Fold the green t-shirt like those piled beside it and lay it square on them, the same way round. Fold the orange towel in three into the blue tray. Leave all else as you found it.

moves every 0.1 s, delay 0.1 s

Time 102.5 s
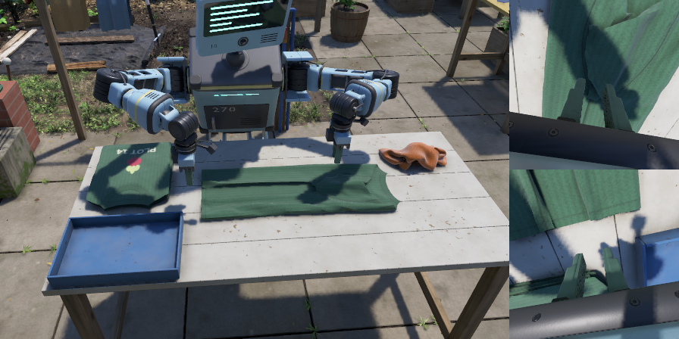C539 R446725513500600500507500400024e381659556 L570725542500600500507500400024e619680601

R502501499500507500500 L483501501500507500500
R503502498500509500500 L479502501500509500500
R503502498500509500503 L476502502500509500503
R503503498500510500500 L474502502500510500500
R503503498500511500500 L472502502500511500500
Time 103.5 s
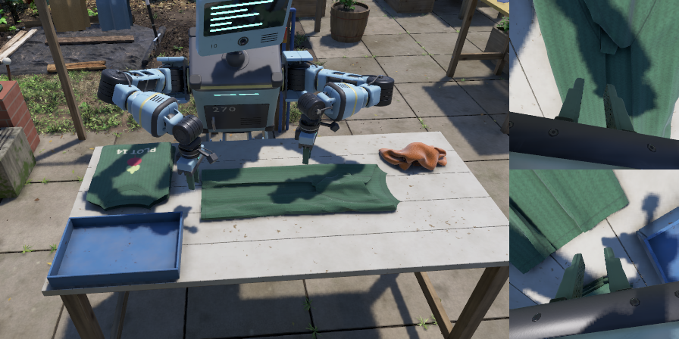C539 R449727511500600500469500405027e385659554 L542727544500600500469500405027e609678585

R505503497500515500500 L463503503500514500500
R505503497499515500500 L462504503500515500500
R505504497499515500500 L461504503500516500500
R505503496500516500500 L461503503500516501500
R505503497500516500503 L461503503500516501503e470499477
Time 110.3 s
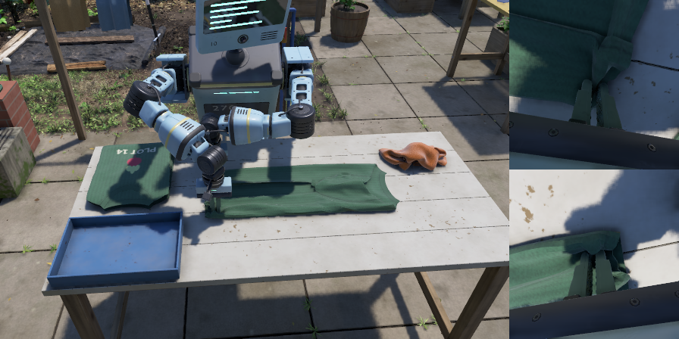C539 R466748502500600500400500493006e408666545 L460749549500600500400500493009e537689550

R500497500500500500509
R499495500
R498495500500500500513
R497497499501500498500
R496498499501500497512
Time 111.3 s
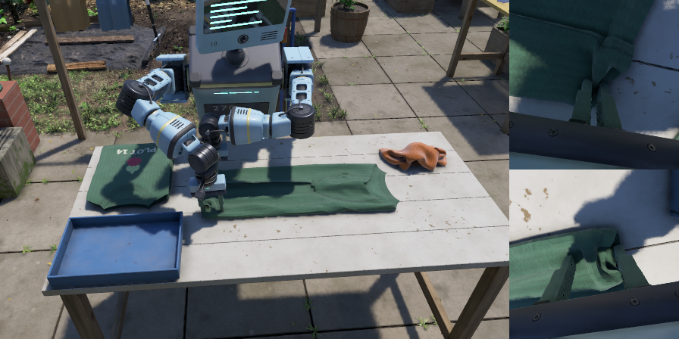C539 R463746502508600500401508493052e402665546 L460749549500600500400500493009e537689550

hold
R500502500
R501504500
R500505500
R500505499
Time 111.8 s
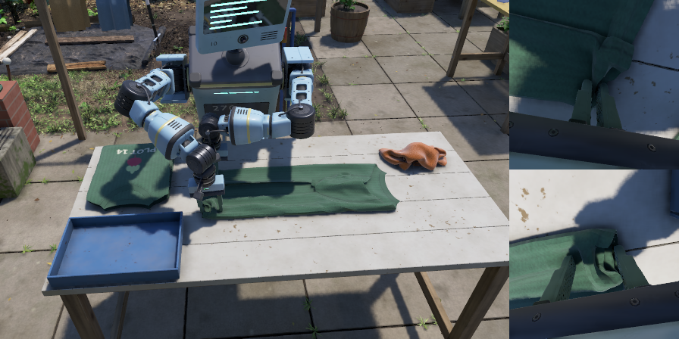C539 R463747502509600500401509493052e400666546 L460749549500600500400500493009e537689550

R500505500
R500505500
hold
hold
R501503500501500500492
R502503500501500500490
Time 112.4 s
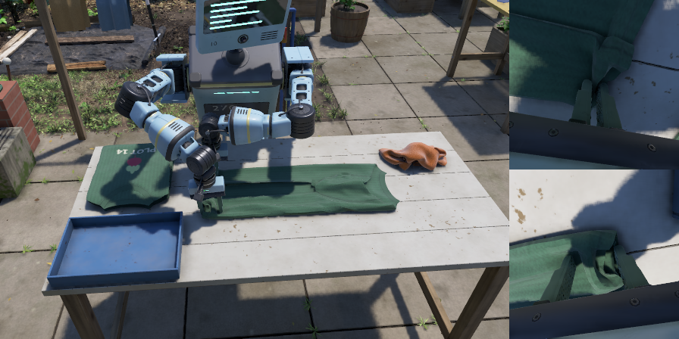C539 R463748502509600500401509493052e400667546 L460749549500600499400500493009e537689550

R503503500500500500495
R503503500500500499490
R503503501
R503503501500500500495
R503503500
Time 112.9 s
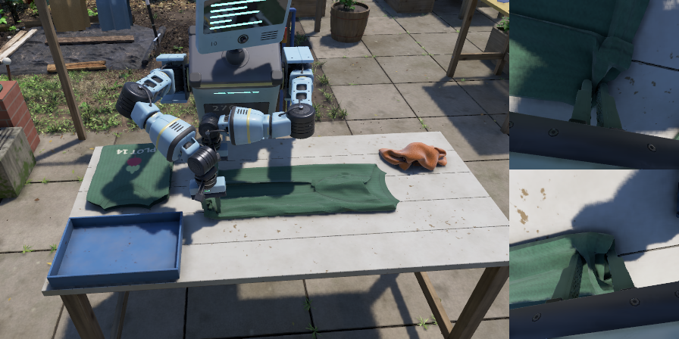C539 R464748502509600500401509494033e401667546 L460749549500600499400500493009e537689550

R503502500501499500494
R503502500
R503502500500500500493
R503502501
R503502500500500500494
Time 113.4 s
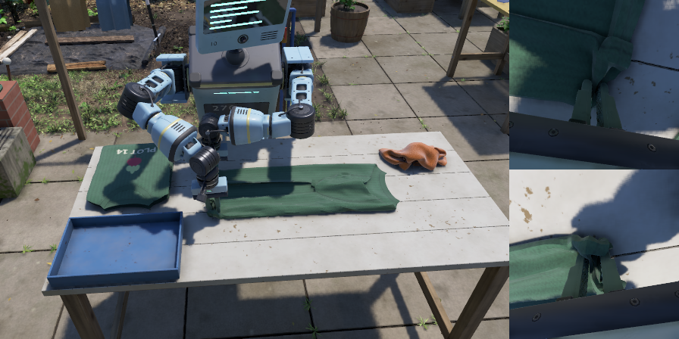C539 R465749502508600500401508493016e403667546 L460749549500600500400500493009e537689550

R503502500
R503502500500500500495
R503502500
R502502500
R502502500
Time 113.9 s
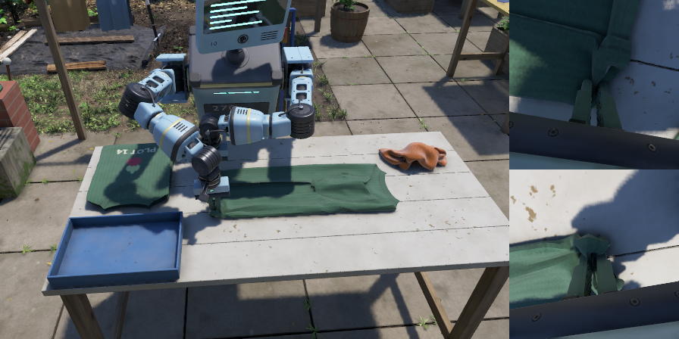C539 R467749502508600500401508493009e404667545 L460749549500600500400500493009e537689550

R503502500
hold
hold
hold
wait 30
R502497501500500501500 L503497500e503503498
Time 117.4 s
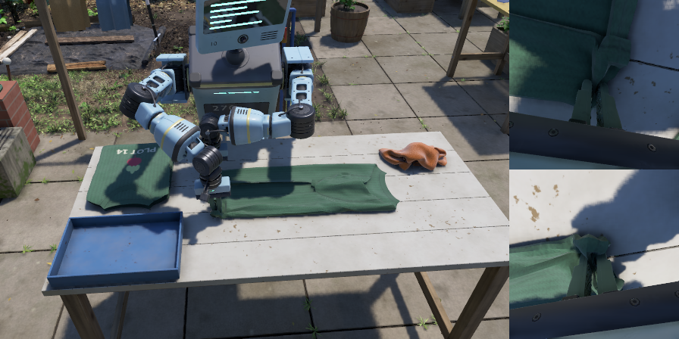C539 R467749502508600500401508493009e404667545 L460749549500600500400500493009e537689550

R504492501500500503500 L505492500e505500499
R505489501500500504500 L505489500e505495500
R505486499500500504500 L504487500
R504490501500500504500 L504490501
R505487500500500503500 L505488500
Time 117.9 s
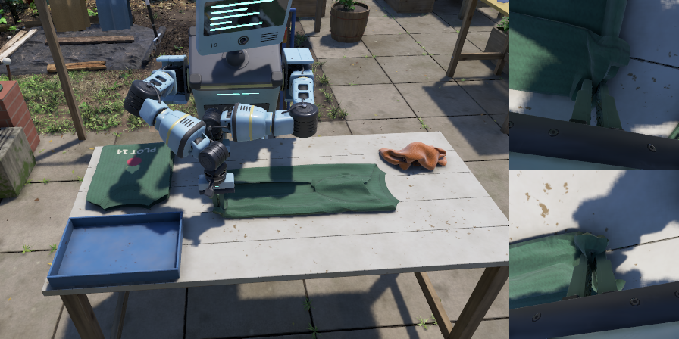C539 R470743502502600500400502493008e409664546 L463744549500600500400500493008e540687550

R509486500500500502500 L510486501500500502500
R515485501 L515485501500500504500
R518484501 L518484501500500505500
R518483501 L519484502500500505500
R517484501 L518484502500500505500
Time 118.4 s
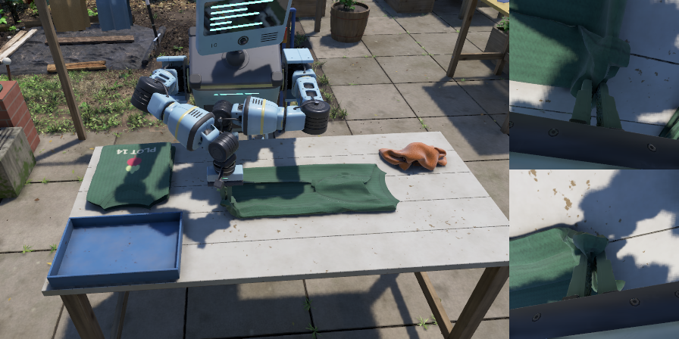C539 R477735503500600500400500493008e414662546 L470736550494600499400494493008e548684550

R517484502 L518484501500500505500
R517484501 L518484501500500505500
R517484500 L518484501500500504500e527493506
R518484501 L518484502500500504500
R517483502 L518484502499500505500
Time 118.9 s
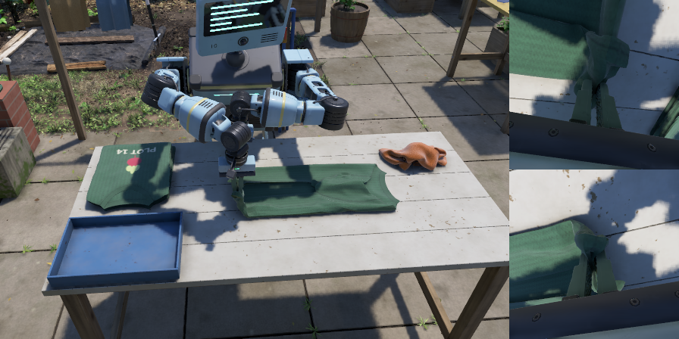C539 R486727503500600500400500493008e422660547 L480727550485599499401485493008e563682553

R517483501 L518484501499501505500
R518484501 L518484501500501504500
R517484501 L518484502500500504500
R516485501 L517485501500500505500
R510491500 L511491501
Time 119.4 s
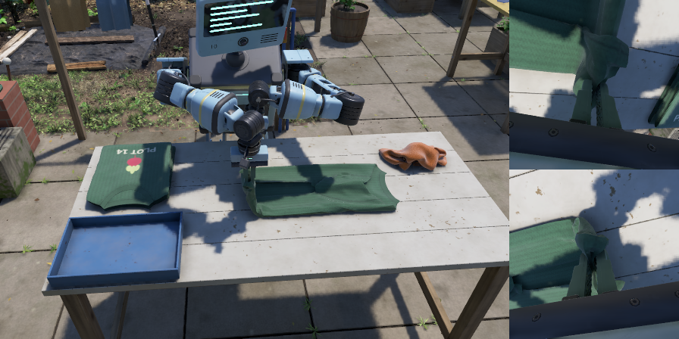C539 R496717504500600500400500493008e432658549 L490718551476597498403476494008e577681558

R503497500
hold
hold
hold
hold
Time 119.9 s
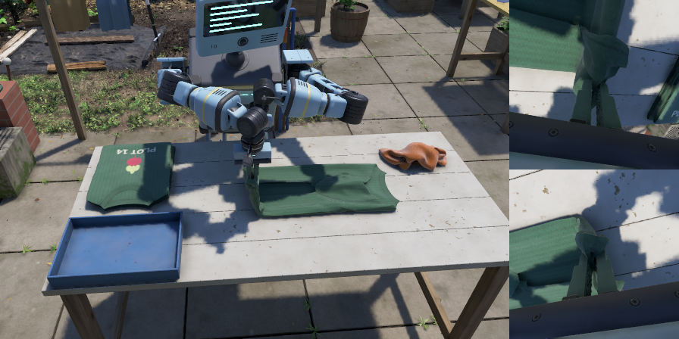C539 R497716504500600500400500493008e435658550 L492717551474597498404474494008e580681560

hold
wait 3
B500501500
B500504500
B500508500
B500512500
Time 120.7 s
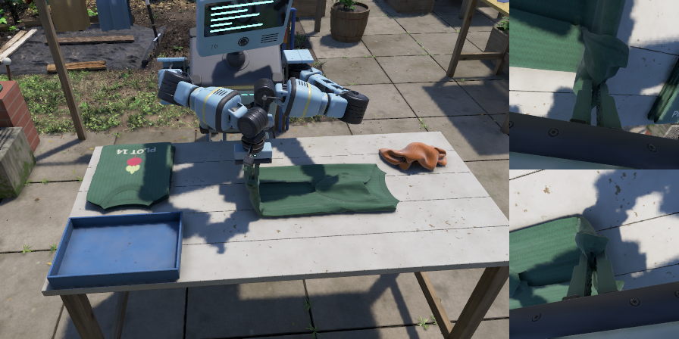C539 R498716504500600500400500493008e435658550 L492717551475597498403475494008e581681560

B500516500
B500519500
B500523500
B500526500
B500529500
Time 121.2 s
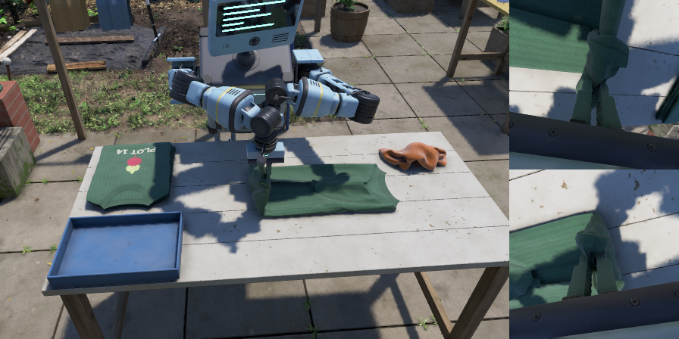C539 R508716505500600500400500493008e445658551 L503717552475597498403475494008e590681560

B500531500
B500533500
B500535500
B500537500
B500537500
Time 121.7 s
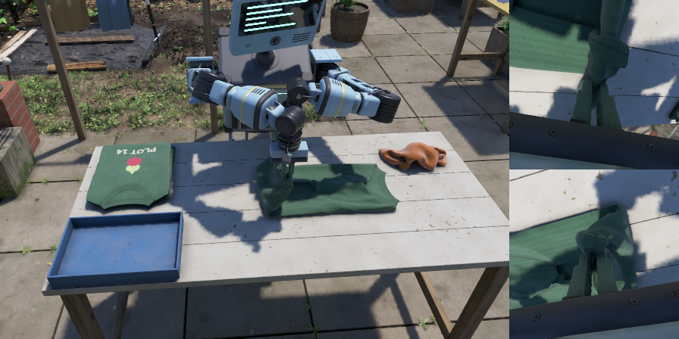C539 R527716506500600500400500493008e462658552 L521717553475597498404474494008e608681561

B500537501
B500537501
B500537500
B500536500
B500534500
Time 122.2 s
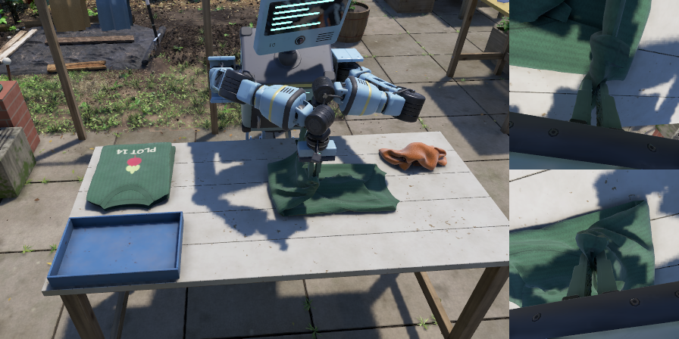C539 R548716507500600500400500493008e483658553 L542717555474597498404474494008e629681563

B500533500
B500530500
B500528500
B500525500
B500522500
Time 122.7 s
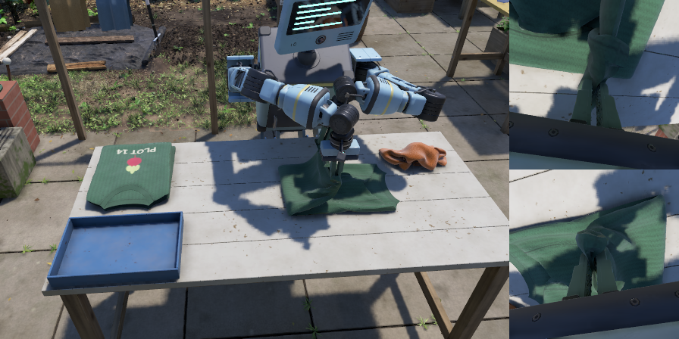C539 R565716509500600500400500493008e501658554 L559717556474597498404474494008e646681564

B500518500
B500514500
B500510500
B500506500
hold
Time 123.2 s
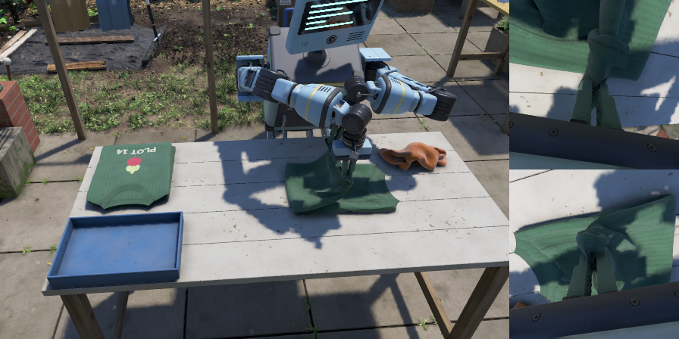C539 R573716509500600500400500493008e510658555 L568717556474597498404474494008e656681565

hold
hold
hold
hold
hold
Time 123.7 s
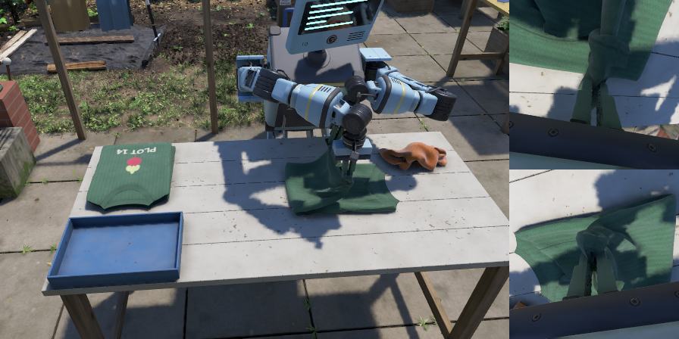C539 R573716509500600500400500493008e511658555 L568717556474597498404474494008e656681565

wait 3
R499500500 L499500500 B500501500
R498500500 L498500500 B500503500
R497500500 L497500500 B500504500
R496500499 L496500499 B500505500
R494500499 L493500499 B500506500
R492500499 L492500500 B500507500
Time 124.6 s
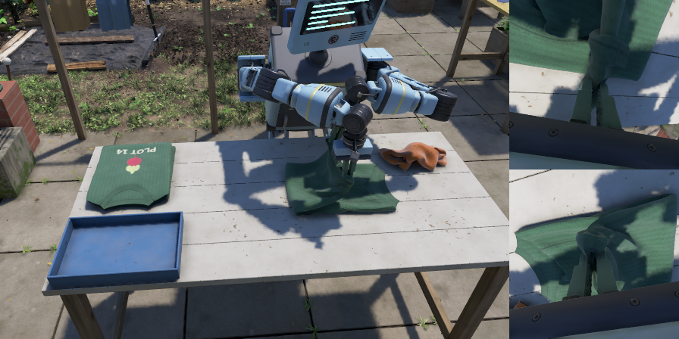C539 R573716509500600500400500493008e511658555 L568717556474597498404474494008e656681564

R492500500 L492500500 B500508500
R491500500 L491500499 B500509500
R490500499 L490500499 B500511499
R488499499 L489500499 B500512499
R488499499 L488500499 B499513500
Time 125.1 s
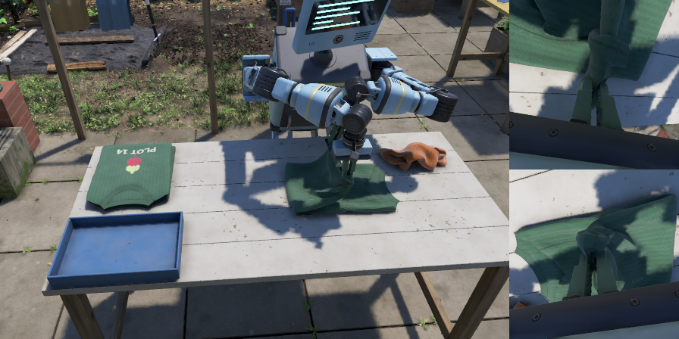C539 R573716509500600500400500493008e511657555 L567717556475597498403475494008e656680562

R487500499 L487500499 B499513500
R487500499 L486499499 B500514500
R486500499 L485500499 B500515500
R486500498 L486500499 B500515500
R485500499 L485500499 B500515499
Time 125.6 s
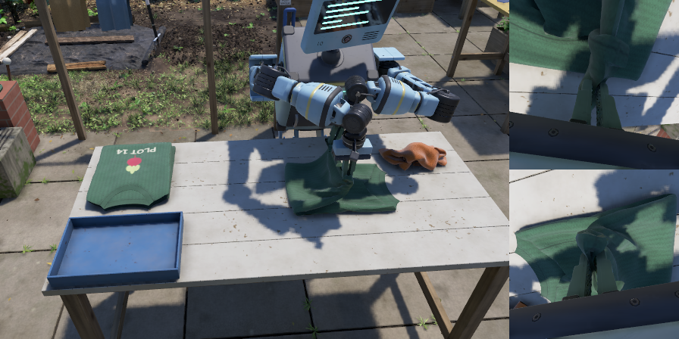C539 R573716509500600500400500493008e511655555 L567717556475597498403475494008e656680560

R484500499 L484500499 B500516499
R483500498 L484500499e486496497 B500516500
R484500499 L484499499e486496497 B500517500
R485500499e487497502 L484499499e485497497 B499517500
R484499499 L484500499e486497498 B499516499
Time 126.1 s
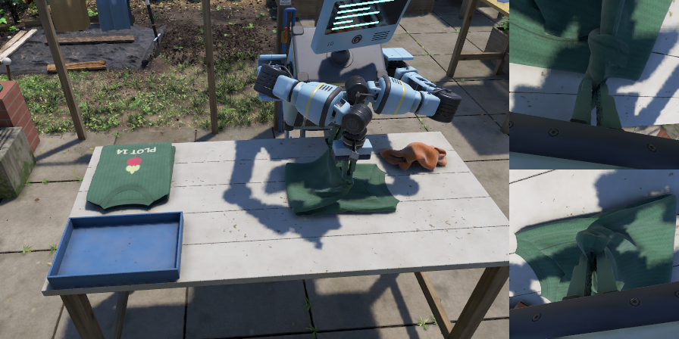C539 R573716509500600500400500493008e512655556 L568717556475597498403475494008e657678559

R484498499 L484499499e484498498 B500516499
R484503499 L484502499e486500498 B500516500
R486501498 L485500498 B500516500
R486499499 L486499499 B500515500
R485499499 L486500500 B500514500
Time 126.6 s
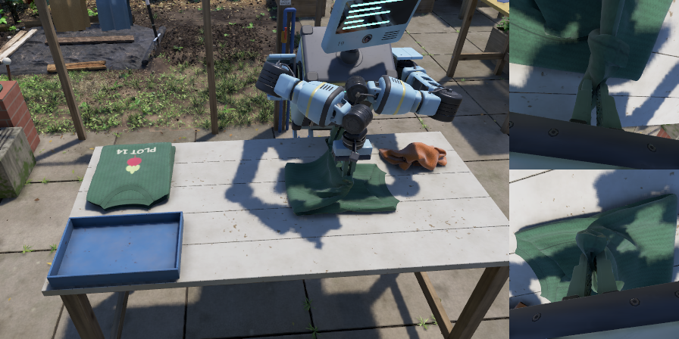C539 R573716509500600500400500493008e514654558 L568717556475597498403475494008e657677558

R486500499500499500500 L486500499 B500514500
R487500499 L487500498 B500513499
R489500499 L488500499 B499512499
R489500499 L489500499500499501500 B499511500
R489500500 L490499500 B500510500
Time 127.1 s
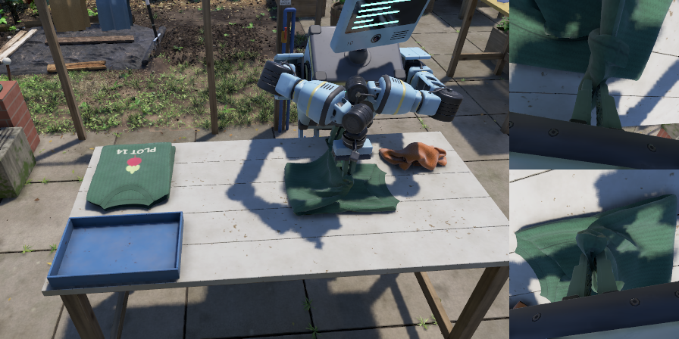C539 R573716509500600500400500493008e515654560 L568717556475597498403474494008e657677559

R491500499 L491500499500500500500 B500510500
R492500499 L492500499 B500509500
R494500500 L493500500 B500507500
R495500500 L494500500 B500505500
R495500499 L495500500 B500504500
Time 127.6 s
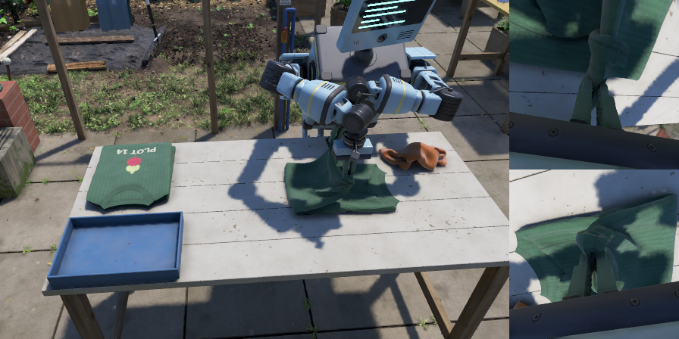C539 R574716509500600500400500493008e516654561 L568717556474597498404474494008e658677559

R496500499 L497500500 B500503500
hold
hold
hold
hold
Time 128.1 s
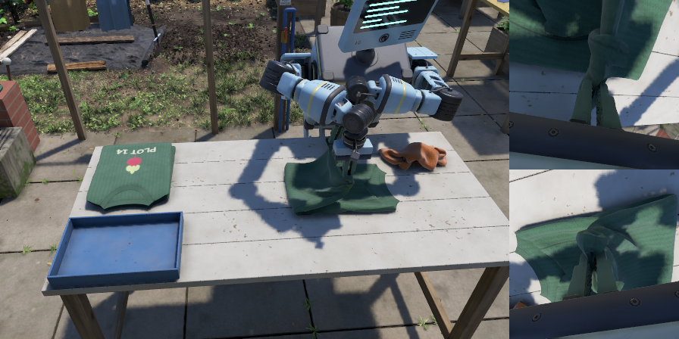C539 R574716509500600500400500493008e516654561 L568717556474597498404474494008e658677559

hold
R507505500500500503500 L507505501500500502500
R513510501500500506500 L514510501500500504500
R516512501499500507500 L518511501500500505500
R516511500499501506500 L517511501500500505500
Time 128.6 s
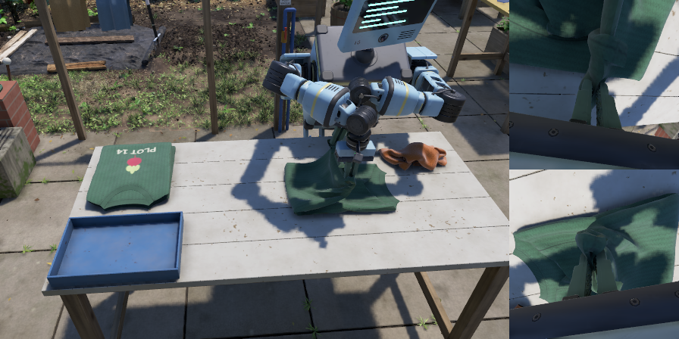C539 R576718509496600500400496493008e521654560 L571719557472596498404471494008e662679559

R515511500500501506500 L516511502500501505500
R515512501500500506500 L516511501499501505500
R515512501499500506500 L517511501500500505500
R515511500499500507500 L517511501500500505500
R515511500499501507500 L516511501500500505500
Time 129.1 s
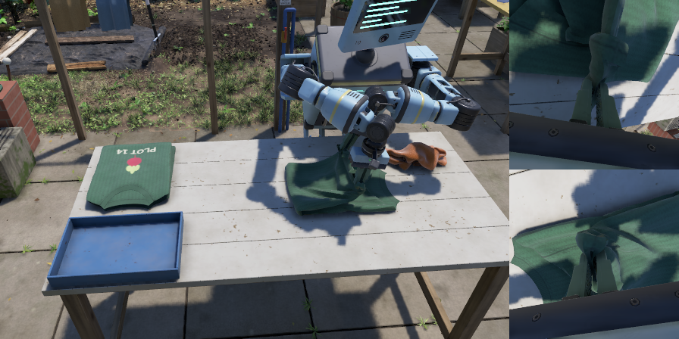C539 R585724510484599499401484494008e533657557 L580725558462593498408462495008e677687559

R515511501500501506500 L516511501500500505500e525511506
R513511501500500505500 L514510501500500504500
R511510500499500504500 L511510501500500503500
R510510500499500504500 L510510501500500503500
R510510500500500503500 L510510500500500502500
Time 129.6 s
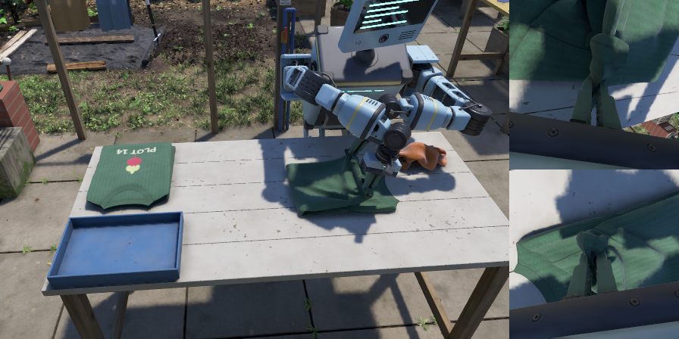C539 R592730510473596498404473495008e546661556 L588731558455589497411454495008e689694562

R511510500500500503500 L510510500500500502500
R510510500500500504500 L510510500500500503500
R510510500500500504500 L510510501500500503500
R510509500499500504500 L510509501500500503500
R510510501499499503500 L510510501500500503500
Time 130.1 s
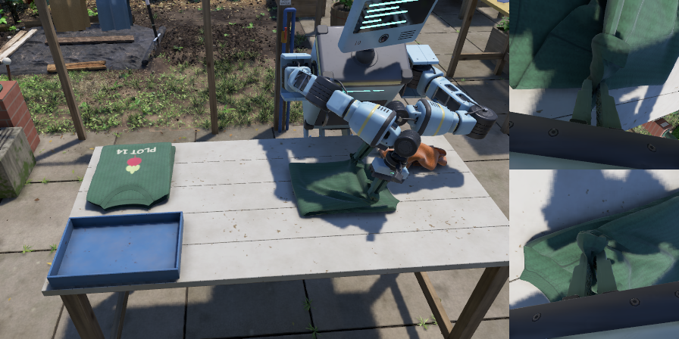C539 R598736510467594498406467495008e556666556 L594736558450587497414450495008e697699566

R510509500500499503500 L509509500
R506505500500500502500 L506506500500500501500
R502502500
hold
hold
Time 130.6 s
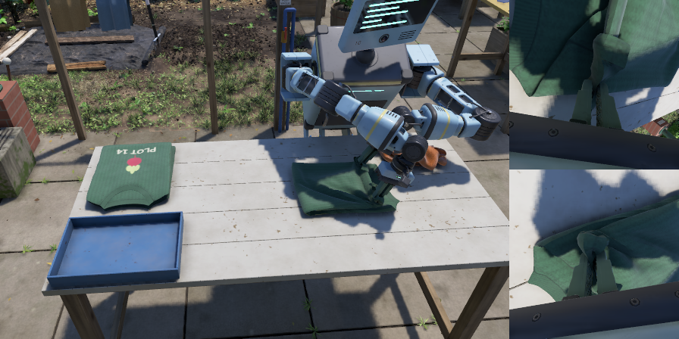C539 R602740510463593498407463495008e562670557 L598740559447585497415447495008e702703569

hold
hold
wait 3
R501503500 L501503500
R501507500 L501507500500500498500
R502509500 L502510500
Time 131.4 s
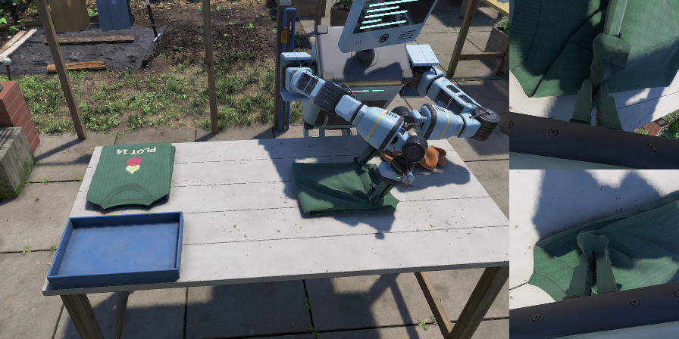C539 R602741510463593498407463495008e562670556 L598741559448585497415448495008e702703569

R502507499500500500507 L501509500500500497507
R502504500500500498500 L502505501500500495500
R501501500500500496515 L502500500500500494517
R501499500500500496500 L501499500500500494500
R502500500501500495500 L502499500500500493500
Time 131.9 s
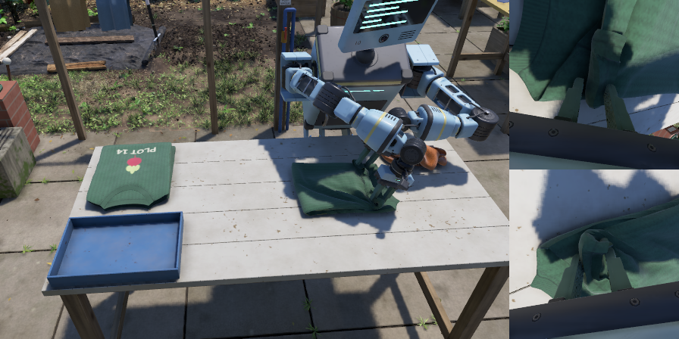C539 R603743510466594498406466495030e562672556 L599744559455589497411455495030e700702568

R505501500501500494500 L505500500501500492500
R507502501500500493500 L507502500501500490500
R508503501500500492500 L508502501501500490500
R508502500501500492500 L508502501501500490500e490487495
R508502500501500492500 L508502500500500490500
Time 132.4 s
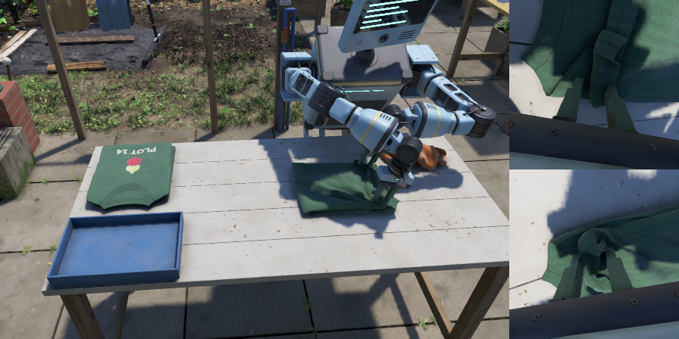C539 R606744510478598499403478495030e557671555 L602744559471596499405471494030e695698565

R508502501500500492500 L508502501500500489500
R508502501500500492500 L508502501501500489500
R509501500500500492500 L508502500501500490500
R510501500500500494500 L511502500500500493500
R512501501501500496500 L512501501500500495500
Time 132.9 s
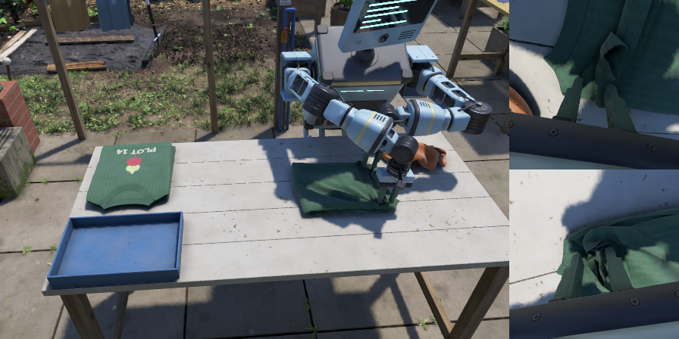C539 R611744510493600499400493494030e553672554 L606745559490599499401490494030e689692562

R514501501501500497500 L513501501500500495500
R513501500500500497500 L513501501500500495500
R512501501500500497500 L513501501500500495500
R510499501500500497500 L512498500501500496500
R502487500e497491502 L507486498
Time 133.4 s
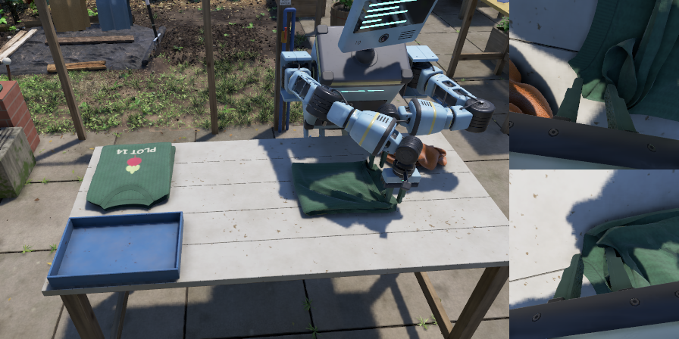C539 R618745511499600500400499494030e556674554 L614746560499600500400499494030e691690563

R492473499e492481502 L500472497500500499500
R487467499 L496466497
R487467500 L495466497
R487467499 L497467496e494480500
R488470499 L497469497e496479501
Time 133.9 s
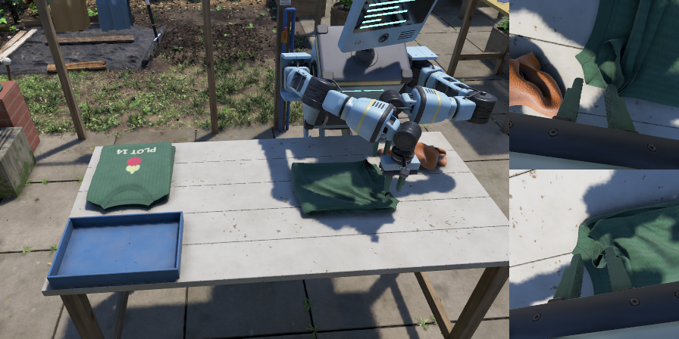C539 R613730511500600500400500494030e551666555 L613730558500600500400500494030e690683563

R493482500 L497480498
R498494500
L501501500
hold
hold
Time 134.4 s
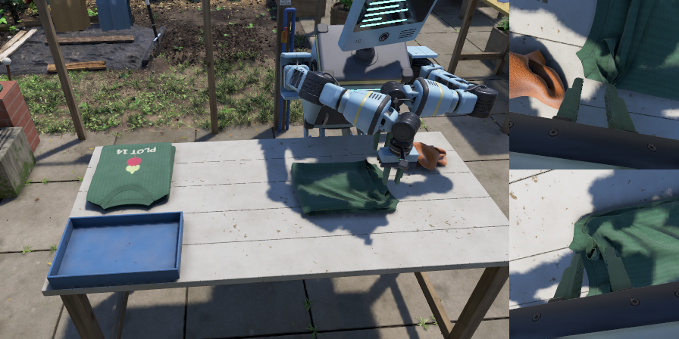C539 R610723510500600500400500494030e548661556 L613723557500600500400500494030e689677563

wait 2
B500499500
B500496500
B500492500
B500487500
B500482500
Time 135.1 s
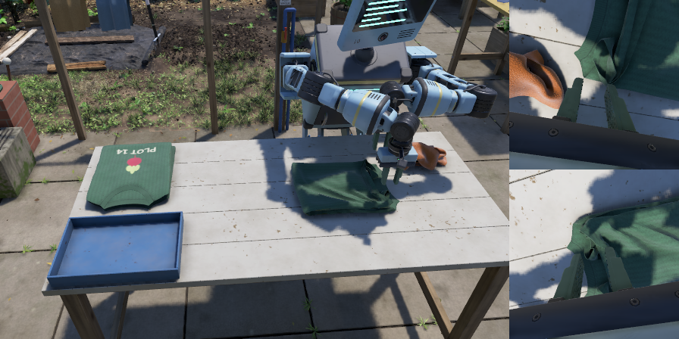C539 R609723510500600500400500494030e547661556 L611723557500600500400500494030e687677563

B500478500
B499475500
B499472500
B500470500
B500467500
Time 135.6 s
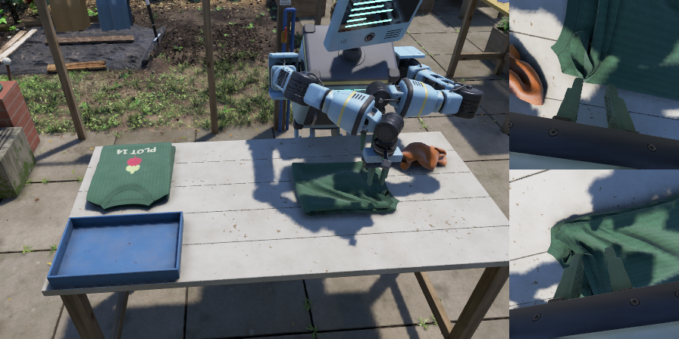C539 R596723510500600500400500494030e534661555 L598723557500600500400500494030e674677562

B500465500
B500464500
B499464500
B499463500
B500463500
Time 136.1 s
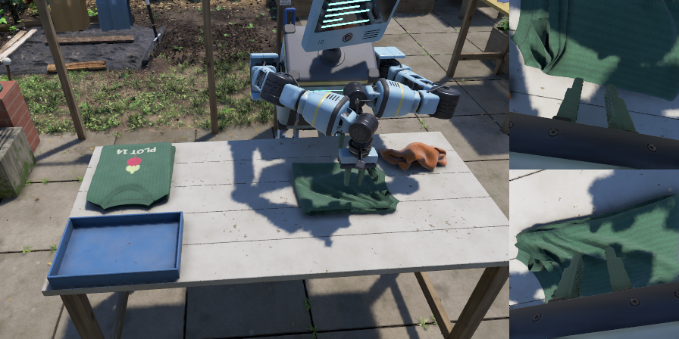C539 R577723509500600500400500494030e515661554 L579723555500600500400500494030e655677561

B500465500
B499467500
B499468500
B500470500
B500473500
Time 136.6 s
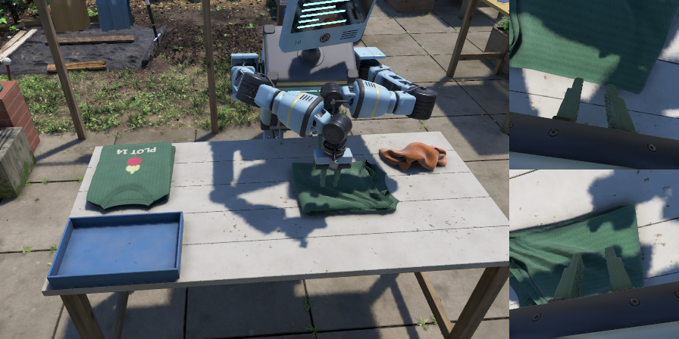C539 R558723508500600500400500494030e496661554 L560723555500600500400500494030e636677560

B500477500
B500481500
B500485500
B500489500
B500494500
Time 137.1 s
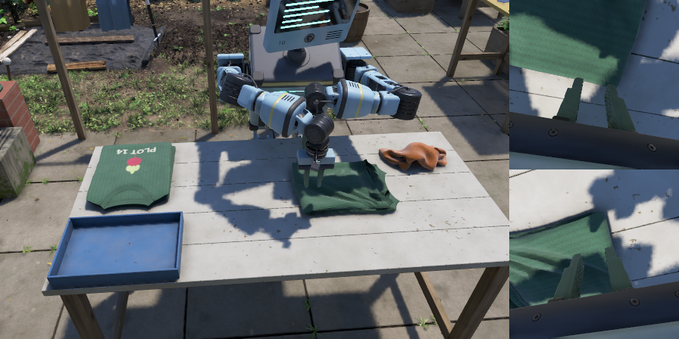C539 R545723507500600500400500494030e483661553 L547723554500600500400500494030e624677560

hold
hold
hold
hold
R498500500 L500500500
